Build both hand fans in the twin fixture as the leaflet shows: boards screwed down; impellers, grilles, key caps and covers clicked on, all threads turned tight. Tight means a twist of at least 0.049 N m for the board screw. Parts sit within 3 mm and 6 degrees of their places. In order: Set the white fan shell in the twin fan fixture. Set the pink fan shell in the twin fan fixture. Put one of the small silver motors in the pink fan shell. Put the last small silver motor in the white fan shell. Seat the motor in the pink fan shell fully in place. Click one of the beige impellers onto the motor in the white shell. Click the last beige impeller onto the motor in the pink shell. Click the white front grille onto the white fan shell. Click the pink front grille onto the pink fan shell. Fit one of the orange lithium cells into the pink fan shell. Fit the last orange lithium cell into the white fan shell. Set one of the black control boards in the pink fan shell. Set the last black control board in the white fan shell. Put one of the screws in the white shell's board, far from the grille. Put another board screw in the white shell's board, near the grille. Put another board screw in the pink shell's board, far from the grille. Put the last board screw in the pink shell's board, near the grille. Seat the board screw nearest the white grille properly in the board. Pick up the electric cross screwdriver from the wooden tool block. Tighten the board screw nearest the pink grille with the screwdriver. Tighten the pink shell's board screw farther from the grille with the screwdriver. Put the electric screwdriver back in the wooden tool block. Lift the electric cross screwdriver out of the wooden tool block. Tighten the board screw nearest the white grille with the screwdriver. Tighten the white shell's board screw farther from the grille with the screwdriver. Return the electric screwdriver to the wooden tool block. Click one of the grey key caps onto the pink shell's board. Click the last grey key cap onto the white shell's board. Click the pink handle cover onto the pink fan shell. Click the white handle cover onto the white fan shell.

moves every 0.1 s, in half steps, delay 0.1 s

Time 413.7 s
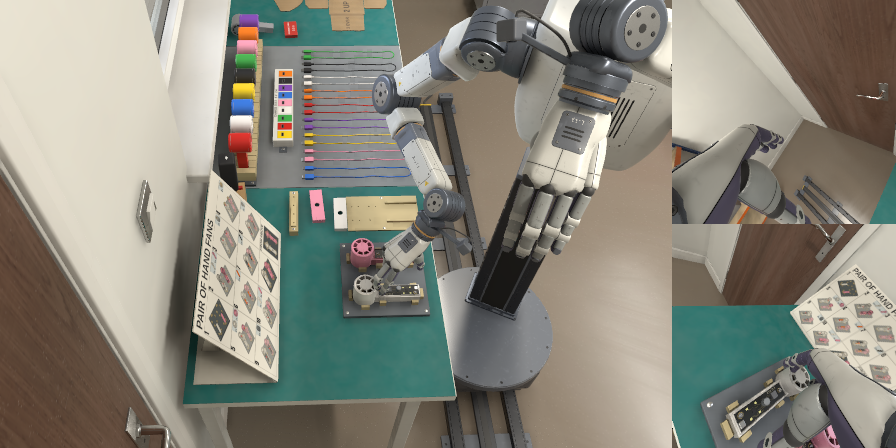C553 R548813441500600501416500446096t515489623i524606624m506606625r490540566l478539559e544751534 L562644361500600500542500591096t515512623i521394624m504394625r487393622l472396602e646632393

R457500563499510502500t500516501i500487500m500488500
R441500581499514502500t500513500i500489500m500488500
R434500593500516500500t500513500i500487500m500488500e464424563
R433500595500516500500t500507500i500487500m500488500e460418558
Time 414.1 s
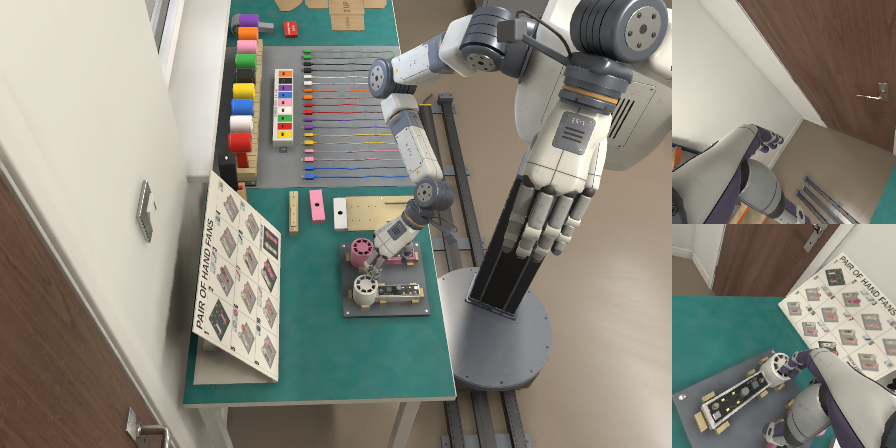C553 R540813452500600500412500452069t515507624i524590625m506592625r490540566l478539559e541743543 L562644361500600500542500591096t515512623i521394624m504394625r487393622l472396602e646632393

R433500595500516500500t500505500i500494500m500488500e465416552
R433502595500518503500t500503500i500495500m500495500e472418547
R433500595500518503500i500497500m500495500e476418542
R433500595500516503500t500499500i500499500m500499500
